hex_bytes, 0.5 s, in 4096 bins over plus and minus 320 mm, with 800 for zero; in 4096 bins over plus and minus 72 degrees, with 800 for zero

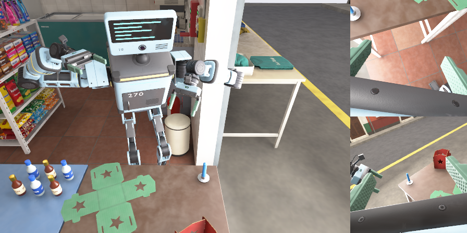R -335 348 857, 82 8 -56, -57 2 -82, 110. L 32 569 868, -31 79 -53, -86 0 50, 110. Base. Camera 1606, 0 57 82, 100 0 0

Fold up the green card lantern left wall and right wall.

74397C84379E78B8A2000800800800800800800000800800800
